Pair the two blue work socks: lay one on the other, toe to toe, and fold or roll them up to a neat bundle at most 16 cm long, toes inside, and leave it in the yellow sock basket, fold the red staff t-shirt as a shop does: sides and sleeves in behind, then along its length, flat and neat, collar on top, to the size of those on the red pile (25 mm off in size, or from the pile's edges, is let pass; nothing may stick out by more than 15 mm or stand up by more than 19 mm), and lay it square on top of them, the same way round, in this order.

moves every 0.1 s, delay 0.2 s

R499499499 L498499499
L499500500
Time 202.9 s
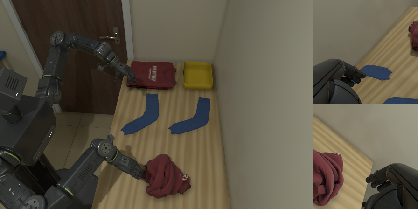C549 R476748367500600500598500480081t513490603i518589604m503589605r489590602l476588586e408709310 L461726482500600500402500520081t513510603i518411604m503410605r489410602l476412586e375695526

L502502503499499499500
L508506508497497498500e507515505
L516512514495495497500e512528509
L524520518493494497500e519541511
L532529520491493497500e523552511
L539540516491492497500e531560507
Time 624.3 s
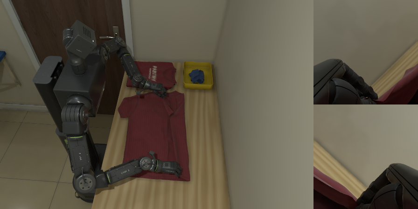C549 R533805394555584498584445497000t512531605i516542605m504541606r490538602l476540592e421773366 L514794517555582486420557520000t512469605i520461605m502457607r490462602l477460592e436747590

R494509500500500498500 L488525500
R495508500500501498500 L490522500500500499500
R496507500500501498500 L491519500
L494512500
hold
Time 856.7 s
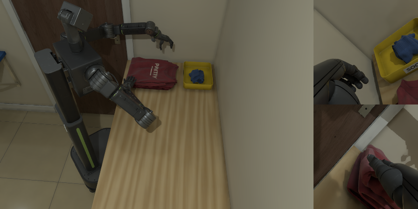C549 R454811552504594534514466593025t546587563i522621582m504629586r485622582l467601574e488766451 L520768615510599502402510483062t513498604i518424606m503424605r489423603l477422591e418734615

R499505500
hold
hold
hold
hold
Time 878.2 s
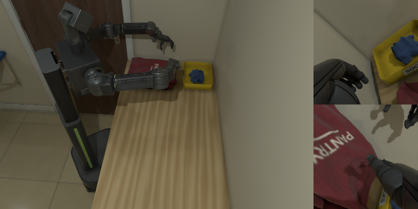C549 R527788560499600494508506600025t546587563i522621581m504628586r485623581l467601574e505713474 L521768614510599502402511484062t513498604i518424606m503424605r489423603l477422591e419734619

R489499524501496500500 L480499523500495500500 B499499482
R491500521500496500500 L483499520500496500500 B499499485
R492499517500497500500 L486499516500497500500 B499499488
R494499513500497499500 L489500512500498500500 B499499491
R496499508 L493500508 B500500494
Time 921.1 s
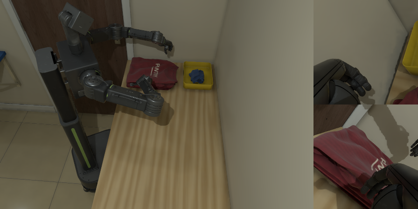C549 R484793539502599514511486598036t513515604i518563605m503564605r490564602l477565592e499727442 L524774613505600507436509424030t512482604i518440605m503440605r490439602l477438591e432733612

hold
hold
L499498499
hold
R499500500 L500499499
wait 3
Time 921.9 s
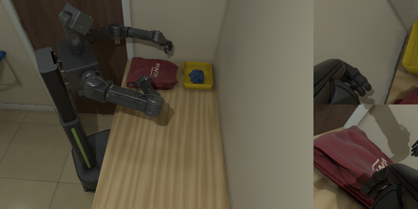C549 R484793539502599514511486598036t513515604i518563605m503564605r490564602l477565592e499727442 L524774613505600507436508424030t512482604i518440605m503440605r490439602l477438591e432733612

hold
Rt513505500i500509500m500504501r500501500
Rt534523494i502528497m500517502r499511501l499503499
Rt543541481i504547485m500540498r498531498l495514497
Rt531553467i504543479m500551487r497546488l493524492
Rt502554461i503529480m500541483r497543481l492531484
Rt489536474i501513488r498527483l494523484
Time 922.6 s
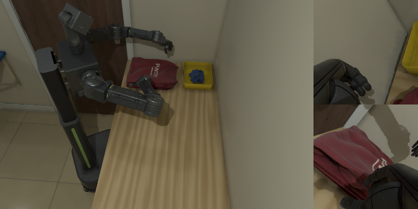C549 R484793539502599514511486598041t553542595i520600598m503592607r488584603l474574590e499727442 L524774613505600507436508424030t512482604i518440605m503440605r490439602l477438591e432733611

Rt489517488i501506494m500510492r499512490l497513488
Rt493505497m500506494r499505495
R498500502501500500500t497501500i500501499m500505495l499503497
R495505516504500500500t498501500m500504496
R491511532508501499500
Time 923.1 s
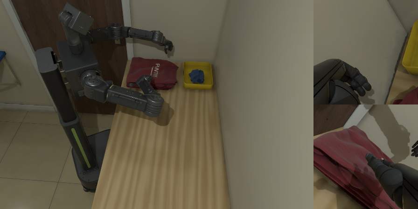C549 R484793539502599514511486598024t548587562i523621581m503626588r485621583l467602573e499727442 L524774613505600507436508424030t512482604i518440605m503440605r490439602l477438591e432733612

R488517548512502498500l500500499
R486520556514502498500l500501499
R486522552513502498500
R488524541511502498500l500501499
R492527525l500501499
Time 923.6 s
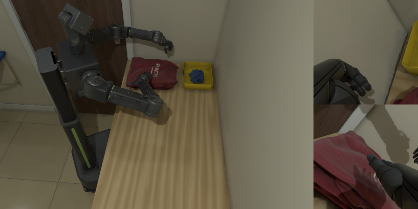C549 R480799556503596526512473596025t547587562i522621581m503629585r485622582l467603572e497744454 L524774613505600507436508424030t512482604i518440605m503440605r490439602l477438591e432733611

R496529511
R498527502e489519503
R498523497e492514499
R498514494501500500500e495508497
R498507492
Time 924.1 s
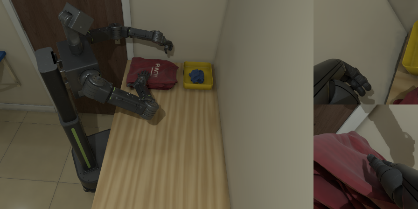C549 R478811564505594533513466593025t547587562i522621581m503629585r485622582l466605570e491756458 L524774613505600507436508424030t512482604i518440605m503440605r490439602l477438591e432733611

R499502490
R499500488
R499500488
R498498491
R498492494
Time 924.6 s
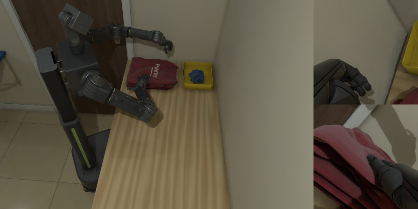C549 R478813561505594534513465593025t547587562i522621581m503629585r485622582l466605570e490757454 L524774613505600507436508424030t512482604i518440605m503440605r490439602l477438591e432733612

R499486497
R499480499
R501478499
R507483500
R517489500
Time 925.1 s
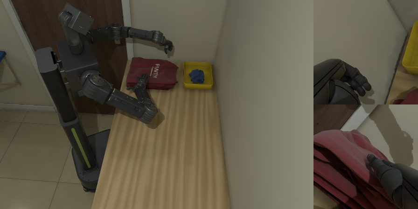C549 R478807559505594534513465593025t547587562i522621581m503629585r485622582l466605570e492754453 L524774613505600507436508424030t512482604i518440605m503440605r490439602l477438591e432733611

R530494501
R542496501
R549497502
R550498502
R543497501
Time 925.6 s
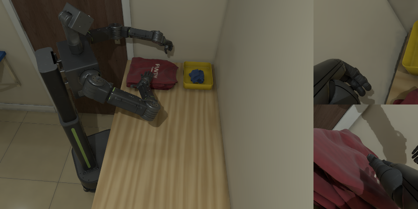C549 R488804560505594534513466593025t547587562i522621581m503629585r485622582l466605570e496746453 L524774613505600507436508424030t512482604i518440605m503440605r490439602l477438591e432733611

R533499501
R519507499
R508516499
R501523497
R499524497
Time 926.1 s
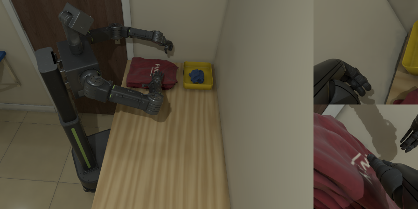C549 R504805560504594534513466593025t547587562i522621581m503629585r485622582l466605570e498741456 L524774613505600507436508424030t512482604i518440605m503440605r490439602l477438591e432733612

R499518494
R499509492
R499502489
R497500487
R498500487
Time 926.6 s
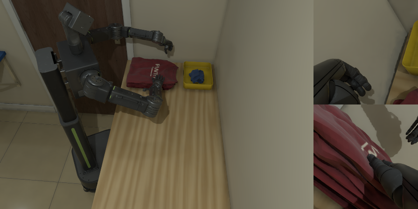C549 R504813558505594534513466593025t547587562i522621581m503629585r485622582l466605570e496746455 L524774613505600507436508424030t512482604i518440605m503440605r490439602l477438591e432733612

R498499489
R499492494
R499485497
R499479499
R498477498e507480498
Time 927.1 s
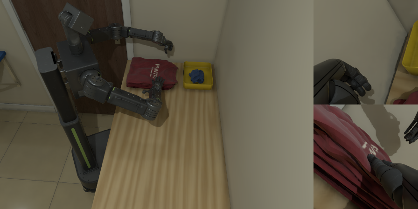C549 R504812554505594534513465593025t547587562i522621581m503629585r485622582l466605570e496745451 L524774613505600507436508424030t512482604i518440605m503440605r490439602l477438591e432733612

R496481491e505482492
R493487482
R489492470
R486495460
R484496457
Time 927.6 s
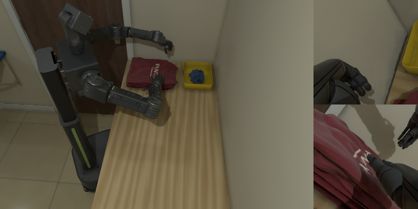C549 R502804551505594534513465593025t547587562i522621581m503629585r485622582l466605570e497739445 L524774613505600506436508424030t512482604i518440605m503440605r490439602l477438591e432733612

R485497461
R489498473
hold
hold
hold
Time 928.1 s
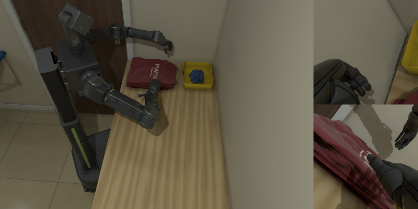C549 R497803535505594534513465593025t547587562i522621581m503629585r485622582l466605570e493738431 L524774613505600507436508424030t512482604i518440605m503440605r490439602l477438591e432733611

hold
hold
R495499510500501500500
R490498521499502500500
R486498532
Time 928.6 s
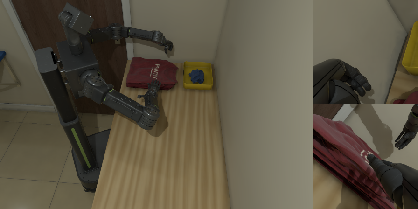C549 R497803537505594534514466593025t547587562i522621581m503629585r485622582l466605570e493738431 L524774613505600507436508424030t512482604i518440605m503440605r490439602l477438591e432733611

R483497539499502500500
R481496544499503500500
R479496547499504500500
R478496549499503500500e504514549
R477496550499503500500e502511552
